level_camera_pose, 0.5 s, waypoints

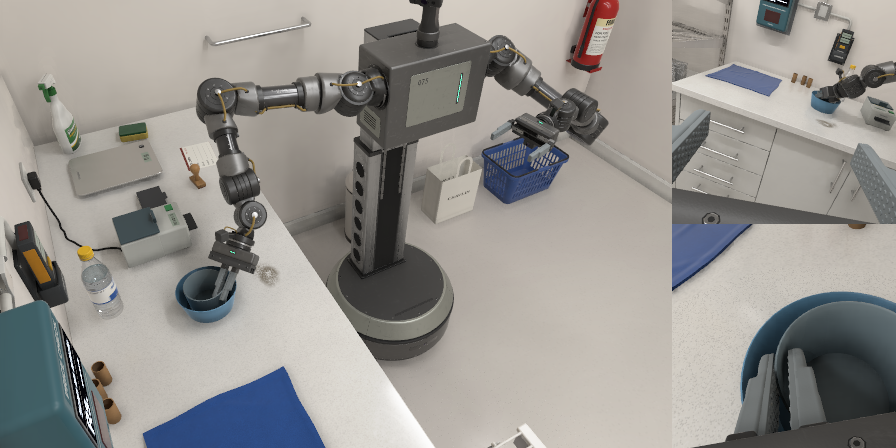R -280 1003 836, -33 58 -74, -94 -10 33, 9. L 472 791 1170, -77 7 -63, -64 -4 77, 110. Camera 1066, 0 68 74, 100 0 0
R430751459467558426406490533009 L618698542423507437436496577110

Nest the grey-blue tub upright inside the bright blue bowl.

R430748460467558426406489533022
